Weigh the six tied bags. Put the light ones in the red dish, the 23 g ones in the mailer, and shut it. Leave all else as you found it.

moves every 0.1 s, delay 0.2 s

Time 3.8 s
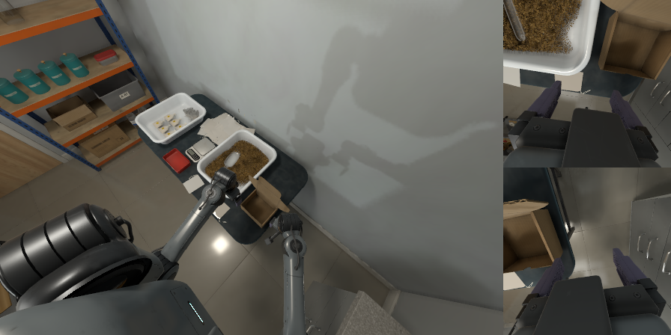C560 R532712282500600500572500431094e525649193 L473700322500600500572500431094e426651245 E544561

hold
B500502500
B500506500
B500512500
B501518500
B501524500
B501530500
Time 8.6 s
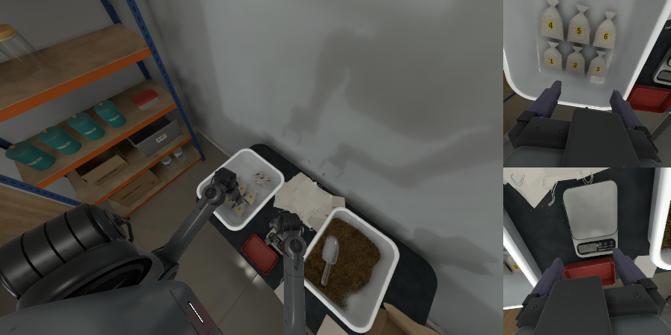C561 R533714282500600500573500431094e526651192 L473702321500600500573500431094e426653244 E543561

E416510
E391513
E380515
E386514
E409511
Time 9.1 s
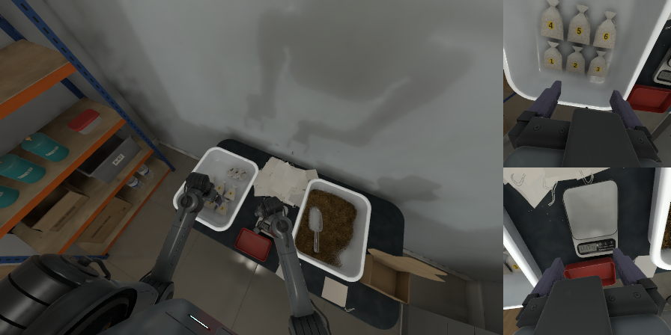C562 R520716287500600500590500456094e539654199 L451704307500600500590500456094e429655219 E522563

E444507
hold
hold
hold
hold
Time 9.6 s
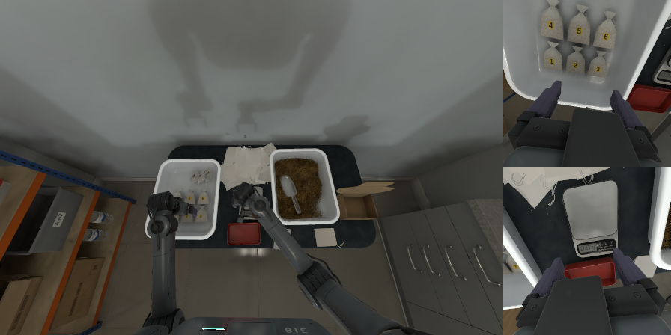C566 R491716290500600500600500500094e547654220 L421704278500600500600500500094e439656190 E500566

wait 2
L503505505500500500460
L507512510500499500460
L512520517500498500460
L515527523500498500500
L515535523500497500472
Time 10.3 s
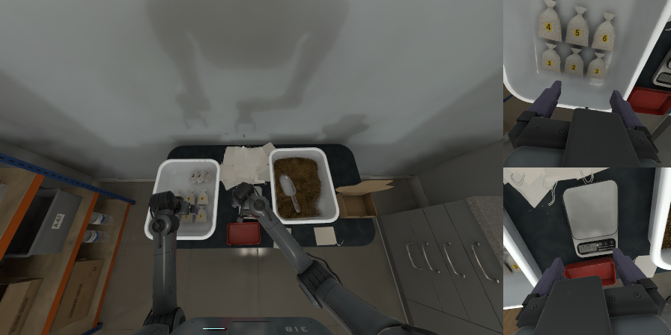C566 R491716290500600500600500501094e547654220 L422708280500600500600500502087e438656193 E500566

L513540520
L508544512501499500500
L503544505
L501538500
L500530500500500500493
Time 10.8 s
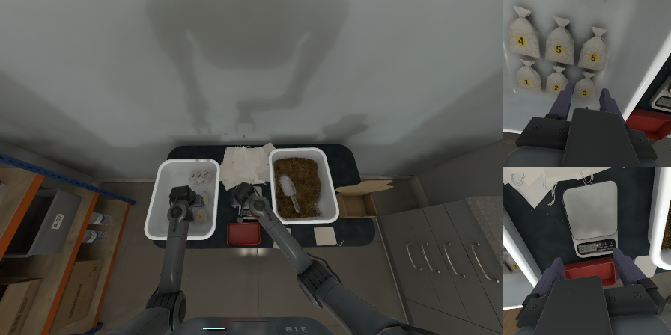C566 R491716290500600500600500501094e548654220 L428729290500600500600500505052e438657203 E500566

L500523500
L500517500
L500510499
hold
hold
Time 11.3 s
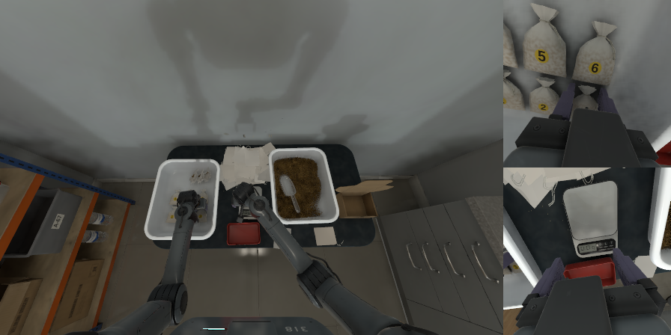C566 R491716290500600500600500501094e547654220 L429743290500600499600500505045e438656206 E500566

L500499500501500500464
hold
hold
hold
hold
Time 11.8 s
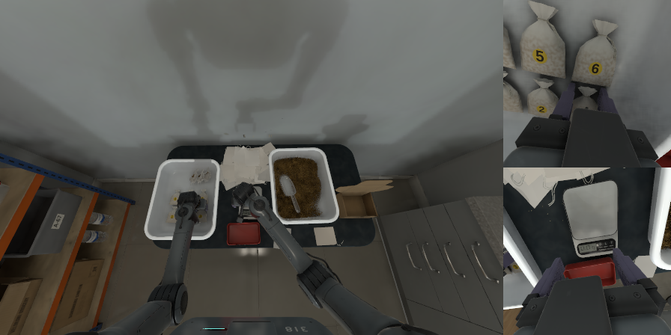C566 R491716290500600500600500501094e547654220 L429743290500600500600500505045e438656206 E500566

hold
hold
L500495500
L500489500
L500482500
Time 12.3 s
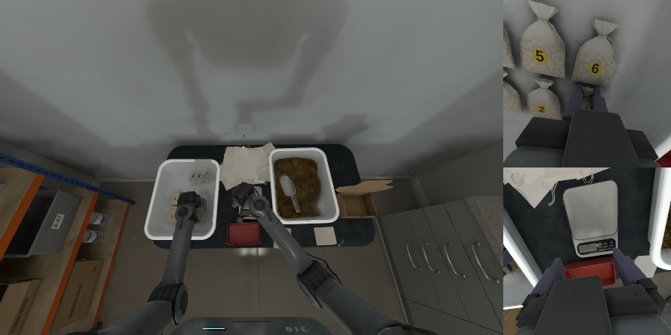C566 R491716290500600500600500501094e547654220 L429743290500600500600500505019e438656205 E500566

L500478500
L500480500
L500486500
L500493500
L500498500
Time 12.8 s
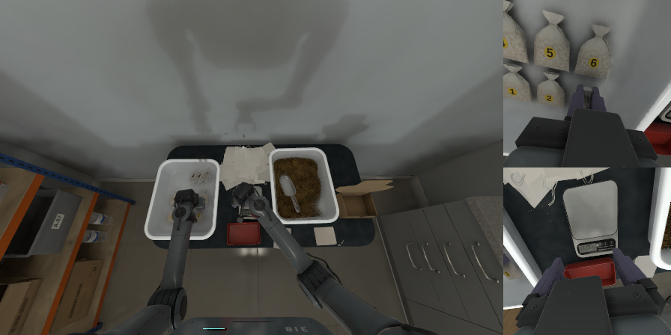C566 R491716290500600500600500501094e547654220 L429734290500600501600500505016e438657203 E500566

hold
hold
hold
Le496500501
hold
Le493500501
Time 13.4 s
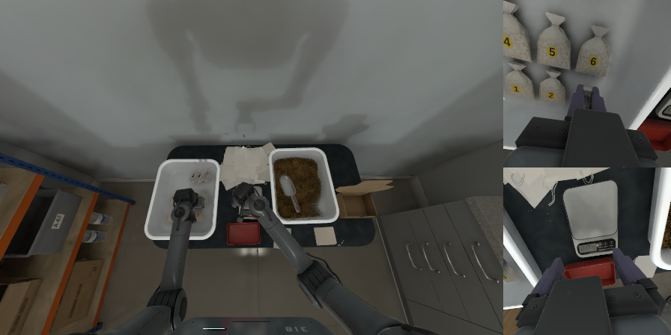C566 R491716290500600500600500501094e547654220 L429732290500600500600500505016e437656202 E500566

R502500500500500500462 L501498500
R509500502501499500500 L500490500
R519500503503498500500 L503480501
R531500505505497500500 L510470503
R540499506506497501500 L519465506499500500500
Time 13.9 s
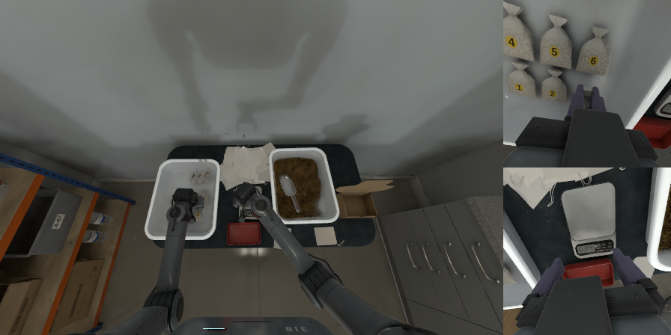C566 R495716291500600502600500502086e550654219 L429728290500600501600500505016e436656201 E500566

R546499508507496501500 L533473511499501500500
R549499509507496501500 L544484514
R550499509508496500500 L549494515500502500500
R549500508508495500500 L550499516500502499500
R549500508507495501500 L550501516500501499500
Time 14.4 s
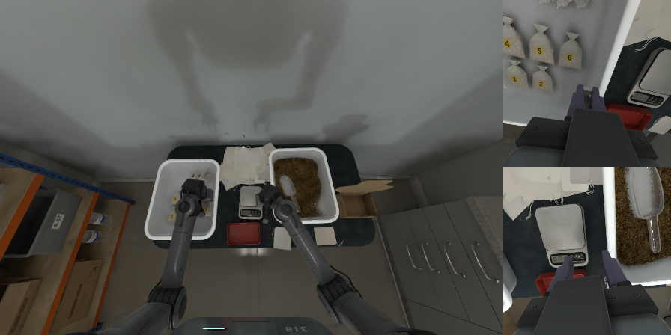C566 R520716295498599515600501509056e565656209 L448716296499600500600501503016e437656207 E500566

R548499508507496501500 L550501517500501500500
R545499508507496500500 L549501516500502500500
R539499507506497500500 L550501516
R529499505505498501500 L550502516500501499500
R518500503503498500500 L548506516500502499500
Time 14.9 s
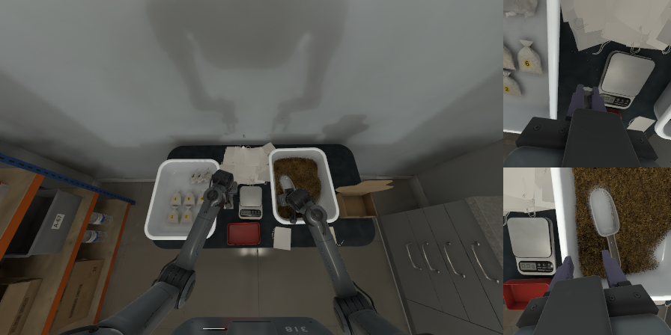C566 R543715299495596527599500517056e572656200 L473716305500600500600500501016e442655218 E500566

R508500502e507499500 L543517514
L536528511500501500500e518487528
L523536507
L510537503
R499500499 L503529500
